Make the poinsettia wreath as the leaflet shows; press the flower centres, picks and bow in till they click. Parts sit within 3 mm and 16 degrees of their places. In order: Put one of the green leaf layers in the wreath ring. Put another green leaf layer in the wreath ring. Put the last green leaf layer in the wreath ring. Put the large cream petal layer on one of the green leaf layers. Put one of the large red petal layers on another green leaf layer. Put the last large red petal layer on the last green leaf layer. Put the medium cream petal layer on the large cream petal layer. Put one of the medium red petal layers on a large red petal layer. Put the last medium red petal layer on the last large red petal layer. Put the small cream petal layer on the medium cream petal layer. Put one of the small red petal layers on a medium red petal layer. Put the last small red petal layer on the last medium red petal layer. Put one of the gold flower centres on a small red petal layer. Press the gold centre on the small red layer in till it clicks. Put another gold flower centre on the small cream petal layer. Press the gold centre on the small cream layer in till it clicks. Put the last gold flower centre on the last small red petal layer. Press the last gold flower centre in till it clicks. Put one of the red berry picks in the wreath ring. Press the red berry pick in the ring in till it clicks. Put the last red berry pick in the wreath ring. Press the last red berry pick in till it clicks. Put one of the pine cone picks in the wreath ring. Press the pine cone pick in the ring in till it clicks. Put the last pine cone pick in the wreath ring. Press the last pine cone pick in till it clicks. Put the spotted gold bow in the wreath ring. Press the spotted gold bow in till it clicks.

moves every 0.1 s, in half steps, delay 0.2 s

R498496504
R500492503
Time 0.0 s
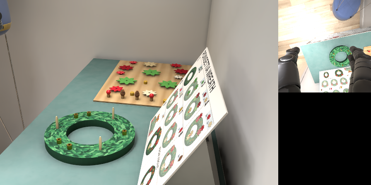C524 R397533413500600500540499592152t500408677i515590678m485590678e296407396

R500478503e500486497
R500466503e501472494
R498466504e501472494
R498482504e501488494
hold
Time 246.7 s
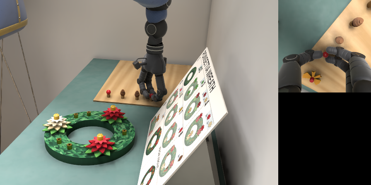C524 R511613504500600500452500588006t500484659i515513661m485513661e453482425

hold
Rt500504498i500497498m500498499
Rt500503499i500497499
hold
hold
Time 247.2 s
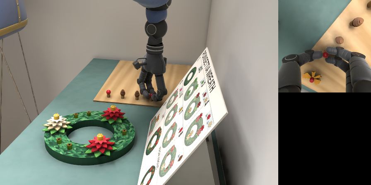C524 R511613504500600500452500588006t500484658i515512660m485513660e453482425

R498494501
R498490501
R497482502
R497474502e499484498
R493464497
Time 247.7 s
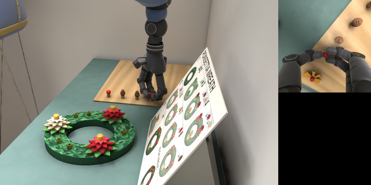C524 R511612504500600500452500588006t500484658i515512660m485513660e452482424

R484458492
R468462479
R451462466500498500500
R434470448
R421480440e441490429
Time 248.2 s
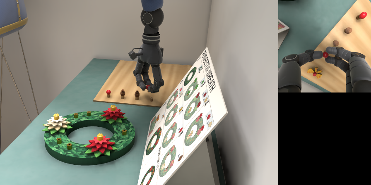C524 R506602500501600500452500588006t500484658i515512660m485513660e449476420

R417488438500498503500e438490433
R416492437e433494432
R415494435
R416496437
R416500437
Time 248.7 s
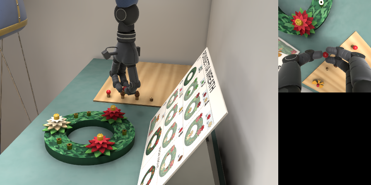C524 R484599483501600500450500587006t500484658i515512660m485513660e432472401

R419502440501498502500
R429504447e427508449
R440504457
R459506470498500501500
R473512482
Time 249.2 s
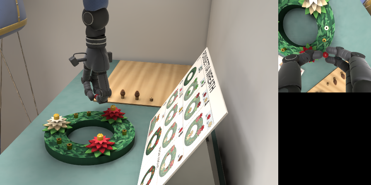C524 R463600467500600501450500586006t500484658i515512660m485513660e410475384

R487512492
R494510499
R497506502
R497502502
hold
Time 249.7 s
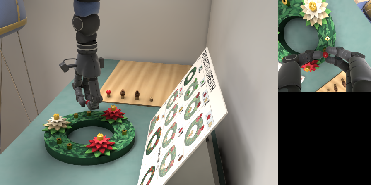C524 R458603463500600500450500586006t500484658i515512660m485513660e404477380

R498498501
R500498503
hold
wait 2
R498500501
R498504501
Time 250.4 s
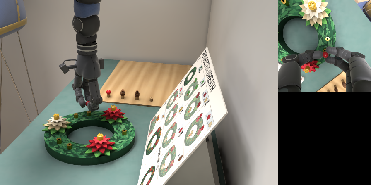C524 R458604463500600500450500586006t500484658i515512660m485513660e404477380

R498508501
R500508503
R500504503
R500502503
hold
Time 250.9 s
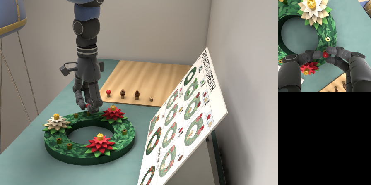C524 R458606463500600500450500586006t500484658i515512660m485513660e404478380

R497502502
R497504502
R498504501
R498504501
hold
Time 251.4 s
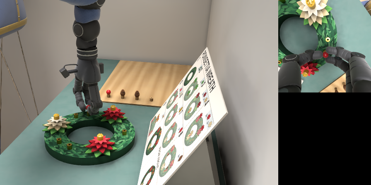C524 R458607463500600500450500586006t500484658i515512660m485512660e405479380

hold
R500498503t500502500i500496498
hold
hold
Rt500502499i500499499m500499500
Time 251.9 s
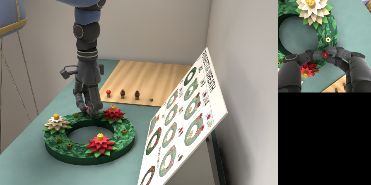C524 R459608463500600500450500586006t500484659i515512660m485512660e405480380

R497496502t500500499i500501500m500501500
Rt500499499i500502500m500502500
Rt500497500i500503500m500503500
Rt500496500i500504500m500504500
Rt500494500i500507500m500507500
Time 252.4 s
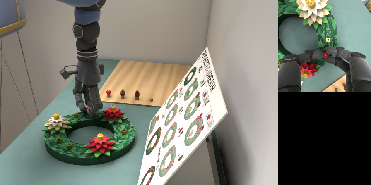C524 R458608463500600500450500586008t500483658i515514660m485514660e405480380

Rt500497500
hold
Rm500501500
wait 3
R500490503
R500480503
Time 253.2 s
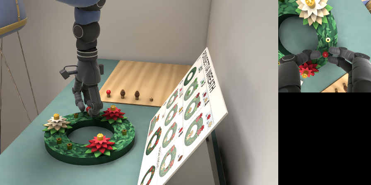C524 R458608463500600500450500586020t500478659i515521660m485521660e405480380

R496474505
R492474510e498484501
R490480517e501490502
R487490526e509498506
R487504524
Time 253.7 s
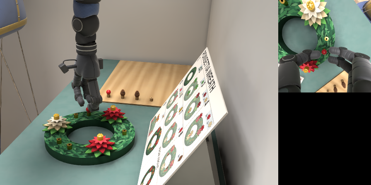C524 R458603464500600500450500586020t500478659i515521660m485521660e404477380

R494516512
R497520502
R497516500
R498516501t500498504
hold
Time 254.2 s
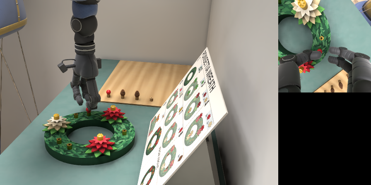C524 R456605467500600500450500586018t500480655i515521660m485521660e407477382

Rt500497506
Rt500496507
Rt500495508
R495514503t500495509
R497518502t500494509
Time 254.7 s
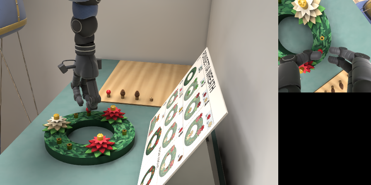C524 R457605467500600499450501586018t500481654i515521660m485521660e407478382

Rt500494509
Rt500493510
R495520503t500492510
Rt500491511
Rt500490511
R495518503t500492509
R495506503t500493507
R495490503t500493507
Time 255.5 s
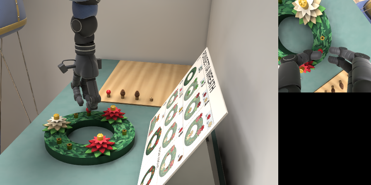C524 R457605467501600499450501586017t500481655i515521660m485521660e407478382

R499478508t500493507
R503470515500498500500t500494505
R507476534500498500500t500500499e523484516
R513486557500498500500t500503496e546490531
R522494580500496500500t500504496e571496548
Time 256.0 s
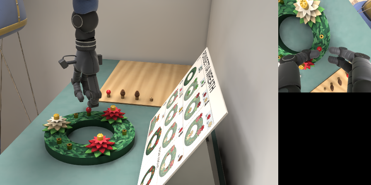C524 R457601468500600500449500586025t500473663i515521660m485521660e408476382

R527498594e581496560
R531498603500496500500e587498571
R530500606t500501499e583504573
R526500596502496499500e572504574
R523504584
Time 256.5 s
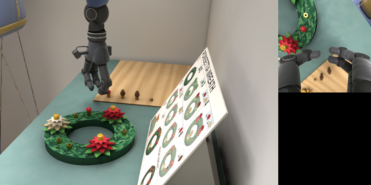C524 R464600490500600499447501585021t500477659i515521660m485521660e429473398

R515514563
R508518539500498500500
R504520519
R502514506
R497508502502500499500
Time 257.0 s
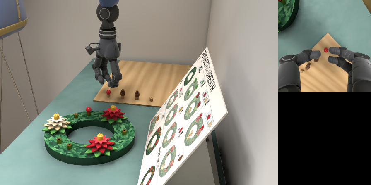C524 R469603509500600499445501583020t500478658i515521660m485521660e445476414

R497504502
R497502502
hold
R498500501
hold
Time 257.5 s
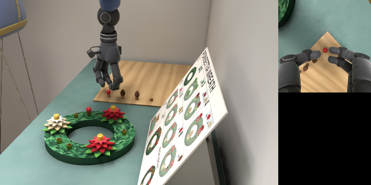C524 R470606510500600500445500583020t500478658i515521660m485521660e445478415

hold
hold
R498512501
R498526501
R498528501
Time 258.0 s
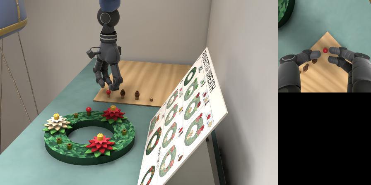C524 R470606510500600500445500583020t500478658i515521660m485521660e445478415

R500522503
R498514504e501510502
Re500502500
R498498501
R498498501
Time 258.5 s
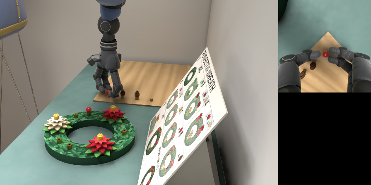C524 R470613510500600500445500583020t500478658i515521660m485521660e446482416

hold
hold
Rt500504500i500496500m500496500
Ri500495500m500495500
Rt500504500i500495500m500495500
Rt500504500i500495500m500495500
